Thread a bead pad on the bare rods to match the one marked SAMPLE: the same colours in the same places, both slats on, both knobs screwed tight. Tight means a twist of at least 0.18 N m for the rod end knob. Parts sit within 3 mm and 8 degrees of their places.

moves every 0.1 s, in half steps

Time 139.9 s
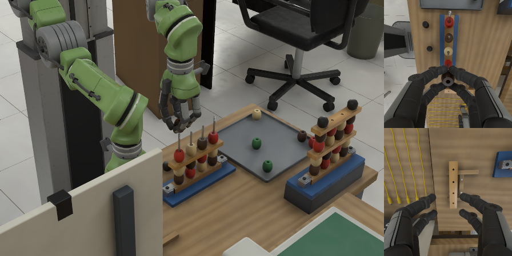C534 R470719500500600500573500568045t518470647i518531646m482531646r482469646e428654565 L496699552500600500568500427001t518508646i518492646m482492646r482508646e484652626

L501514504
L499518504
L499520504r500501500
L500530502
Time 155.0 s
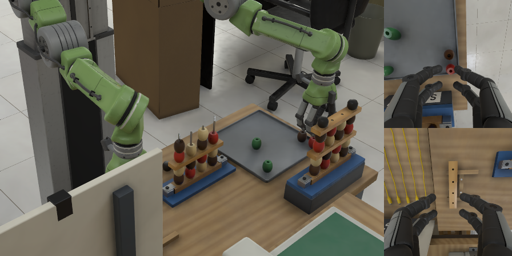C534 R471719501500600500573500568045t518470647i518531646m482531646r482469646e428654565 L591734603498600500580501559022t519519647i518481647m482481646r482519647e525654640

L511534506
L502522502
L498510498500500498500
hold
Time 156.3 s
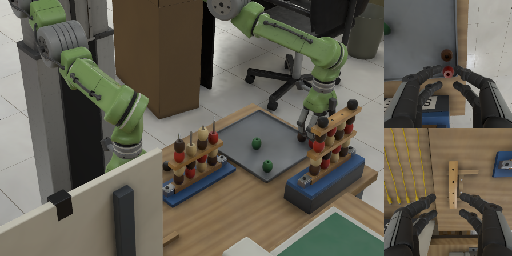C534 R471719501500600500573500568045t518470647i518531646m482531646r482469646e428654565 L592739603500600500579500561022t519519647i518481647m482481646r482519647e527654639

L496512501t500495500i500506500m500504500r500495500
L496526501
L496530501t500495500i500506500m500505500r500494500
L498522500t500495500i500506499m500505500r500494500
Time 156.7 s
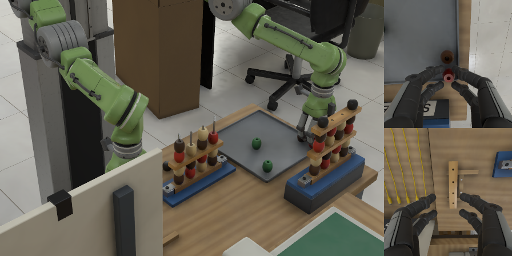C534 R471719501500600500573500568045t518470647i518531646m482531646r482469646e428654565 L591743603499600500579501561011t519514647i518486647m482485646r482514647e528654638

L498512500t500496500m500505500
Lt500499500m500501500r500498499
L494500503t500497499i500505499m500504499r500495499
hold
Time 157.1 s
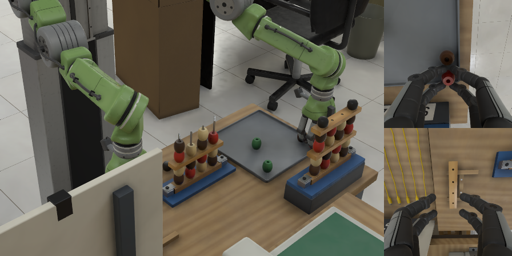C534 R471719501500600500573500568045t518470647i518531646m482531646r482469646e428654565 L591745603500600500579500561003t519510646i518491646m482489646r482510646e529654638

Li500504499m500503499r500496499
L498498500m500502499r500497499
L498486500t500498499
L496470501i500503499
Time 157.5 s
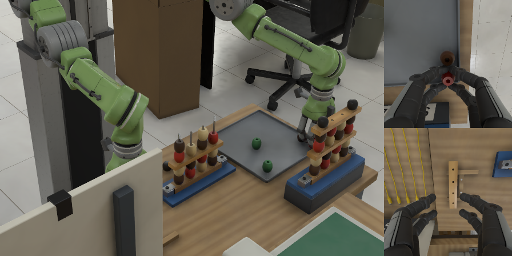C534 R471719501500600500573500568045t518470647i518531646m482531646r482469646e428654565 L591744603500600500579500561000t519509646i518493646m482491645r482508646e528654638

L485446496500504500500t500499500i500502499
L472430489500512500500e465514508
L445430475500522500500t500499500e452520504
L422442463500532500500
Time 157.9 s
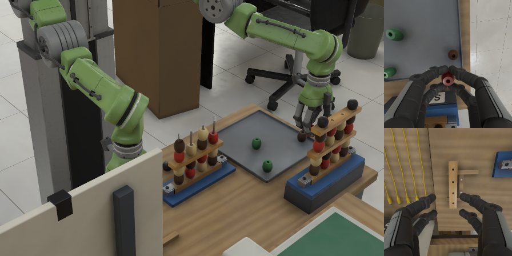C534 R471719501499600500573500568045t518470647i518531646m482531646r482469646e428654565 L585731600500600500584500554000t519508646i518493646m482491645r482507646e520658641

L411450455500540500500i500501499m500501500r500499499
L407454453502544502500r500499500
L409454455502546502500t499500500m500500501
L409456455500548502500i500501500r500499500
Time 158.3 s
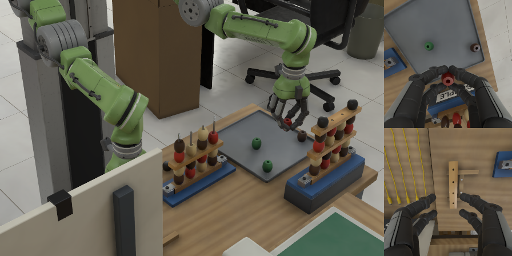C534 R471719500500600500573500568045t518470647i518531646m482531646r482469646e428653565 L566721590501600500597499526000t518508646i518492646m482491646r482508646e507660641

L409456455501550504500r500499500
L409454455501552504500i500500501
L409454455500552502500r500500499
L407454455500550502500
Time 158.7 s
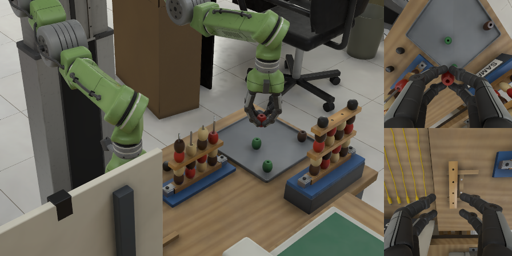C534 R471719501500600500573500568045t518470647i518531646m482531646r482469646e428653565 L547712581501600500599499489000t518508646i518492647m482491646r482508646e498660640

L407454453500550502500t501501500i500500499r500501500
L407456455500550502500
L407458453500548502500m500499500
L407462453500546502500t500499500m500500499r500499500
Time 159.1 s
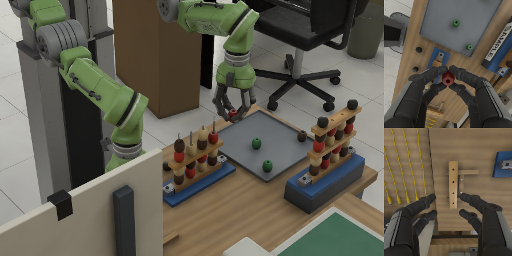C534 R470719500500600500573500568045t518470647i518531646m482531646r482469646e428653565 L528702571501600500589499455001t519509646i518492646m482491646r482509646e492657638

L407472455500544502500t500498500i500503499m500502499r500497499
L414482458500538502500m500503499r500496499
L427488464500528502500r500497499
L442494471498520502500i500501500m500501500r500499500
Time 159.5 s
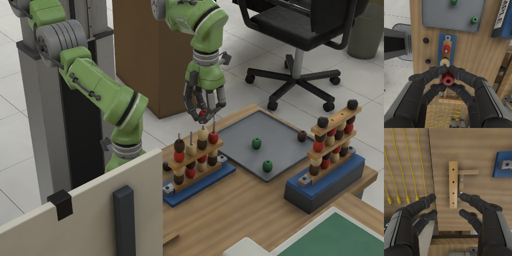C534 R470719500500600500573500568045t518470647i518531646m482531646r482469646e428653565 L509698561501600501573500432000t519508646i518492646m482492646r482507646e487654633

L460498483498514502500
L474498490500508502500t499500500m500499500
Re502498498 L487498498500504500500i500501500r500500499e499506492
L496498501498502500500i500499500
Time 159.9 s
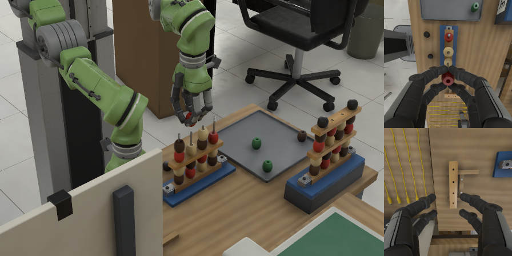C534 R470719500500600500573500568045t518470647i518531646m482531646r482469646e428653565 L503698558500600500568500427000t518508646i518492646m482491646r482507646e486654631

Lt500501500r500501500
hold
L501500504
hold
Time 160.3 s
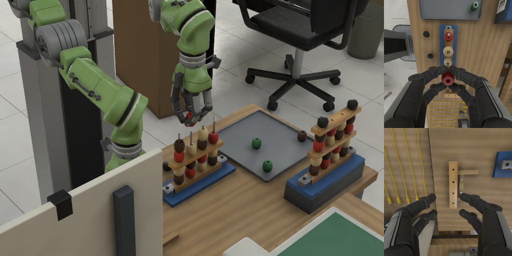C534 R470719500500600500573500568045t518470647i518531646m482531646r482469646e428653565 L503698558500600500568500427002t518509646i518491646m482491646r482508646e486655631

L503500504t500499500i500501500r500499500
L503500506i500502500m500501500
hold
hold
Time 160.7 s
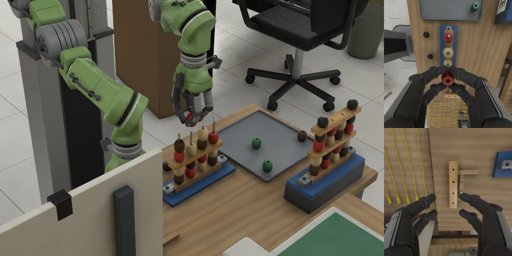C534 R470719500500600500573500568045t518470647i518531646m482531646r482469646e428653565 L504698559500600500568500427001t518509647i518492647m482492646r482508646e486655632

Li500500499
Lm500499500
L500500502r500501500
L501504504
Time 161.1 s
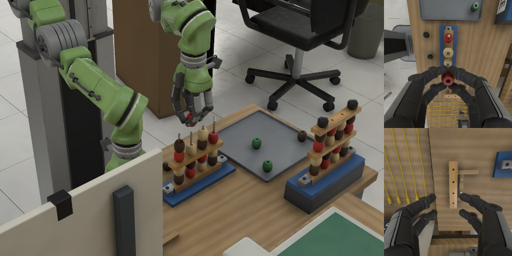C534 R470719500500600500573500568045t518470647i518531646m482531646r482469646e428653565 L504698559500600500568500427001t518508647i518491646m482491646r482508646e486655631

L501510504
L501518504
L500522502t500501500
L498522502
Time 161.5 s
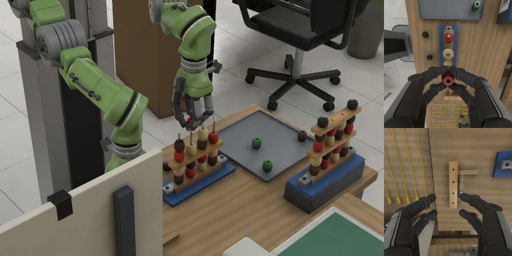C534 R470719500500600500573500568045t518470647i518531646m482531646r482469646e428653565 L504702559500600500568500427001t518509647i518491646m482491646r482509646e486657632

L499528504
L501536504t500499500i500501500m500501500r500499500
L500540502t500498499i500502499m500502499r500497499
L498538502
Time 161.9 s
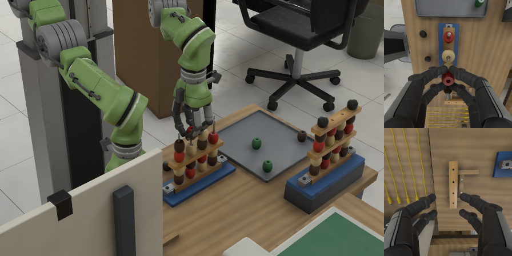C534 R470719500500600500573500568045t518470647i518531646m482531646r482469646e428653565 L504709559500600500568500427001t519509646i518492646m482491646r482508646e486660633

L499526504i500502500m500502500
L501512504m500501500r500499500
Lm500502500r500498500
Lm500501500r500499500
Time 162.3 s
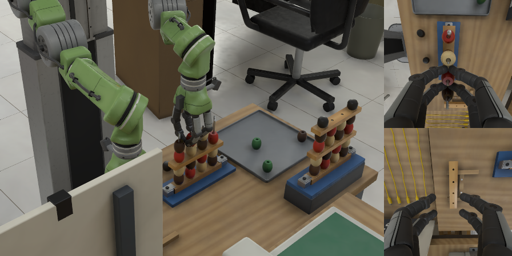C534 R470719500500600500573500568045t518470647i518531646m482531646r482469646e428653565 L504713559500600500568500427000t519508646i518492646m482492646r482508646e485661633

Li500501500
Lt500501500m500500499
Li500500499m500500499r500500499
Lt500502500i500498500m500498500r500502500
L498498502t500506501i500493501m500494501r500507501
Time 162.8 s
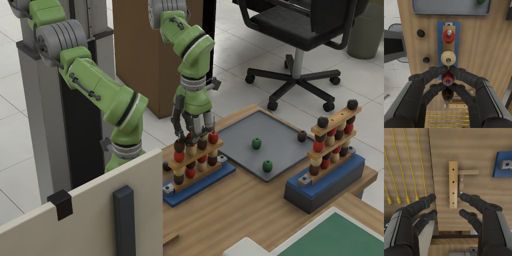C534 R470719500500600500573500568045t518470647i518531646m482531646r482469646e428653565 L504713559500600500568500427001t519509646i518492646m482491646r482508646e485661633

Lt500509501i500490501m500491501r500510501
Lt500508500i500491500m500492500r500509500
Lm500495500
Lt500502500
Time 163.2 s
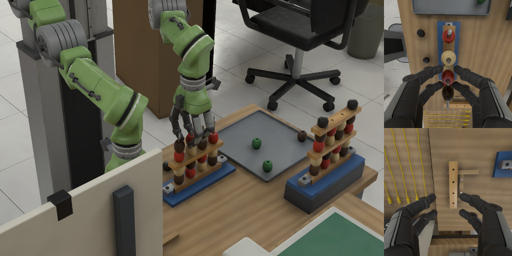C534 R470719500500600500573500568045t518470647i518531646m482531646r482469646e428653565 L504713559500600500568500427020t519518646i518482646m482482646r482518646e485661633

hold
hold
L501498504
L501494504
L500484502
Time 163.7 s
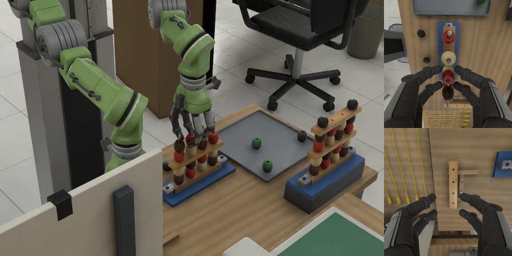C534 R470719500500600500573500568045t518470647i518531646m482531646r482469646e428653565 L504712559500600500568500427022t519519647i518481646m482482646r482519646e485661633

L500472502
L510448508
L521432517
L551446536
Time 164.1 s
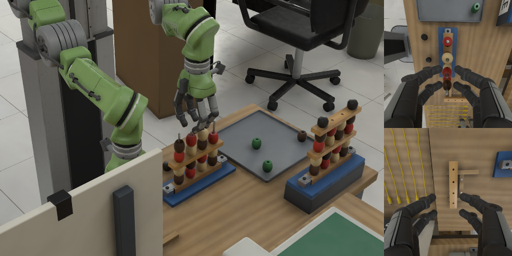C534 R470719500500600500573500568045t518470647i518531646m482531646r482469646e428653565 L507701561500600499568499427022t519519647i518481646m482482646r482519646e486658633

L580474553
L594492565502498500500
L596500564
L594510563
